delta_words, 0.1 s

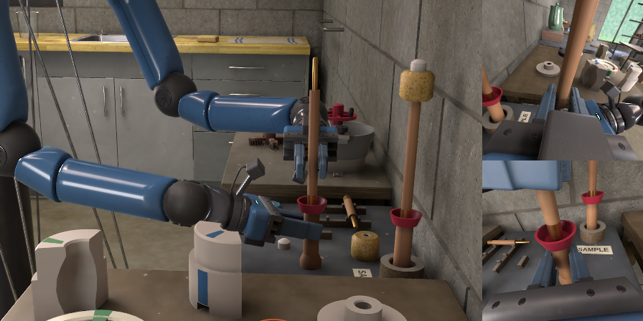R 124 411 1017, 95 26 19, 20 0 -98, 25. L 119 300 1004, -8 18 -98, -100 0 8, 26. Base. Camera 1244, 0 28 96, 100 -1 0

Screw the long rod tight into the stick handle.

R down 3 tipleft 1 close 25 L near 29 ccw 2 close 1 B500500500
